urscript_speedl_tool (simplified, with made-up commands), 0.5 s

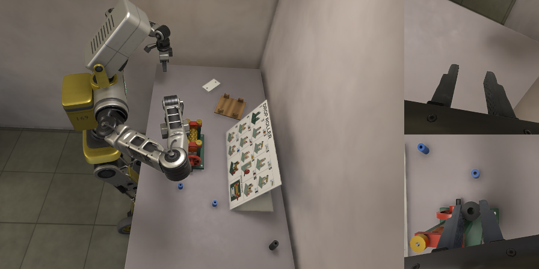R -42 977 640, 13 91 -39, -98 5 -20, 22. L -145 1014 1197, 0 100 0, -15 0 99, 36. Base. Camera 1166, 5 80 59, 100 -6 0

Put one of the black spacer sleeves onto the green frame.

right: speedl(in_tool([-0.134, -0.008, -0.044, 0.16, 0.19, -0.52]), a=5)
right: rq_move(255)
left: speedl(in_tool([0.000, 0.000, 0.000, 0.00, 0.00, 0.00]), a=5)
left: rq_move(172)
set_base([0.000, 0.000, 0.000])
